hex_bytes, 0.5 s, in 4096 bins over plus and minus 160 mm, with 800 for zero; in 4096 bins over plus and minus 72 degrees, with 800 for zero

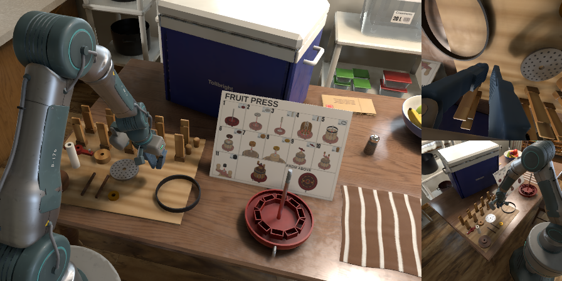R -163 863 835, 16 96 22, -92 7 39, 9. Base. Camera 1706, 2 67 74, 100 -2 0

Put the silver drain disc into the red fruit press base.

8089947EA81883554FE57800800800
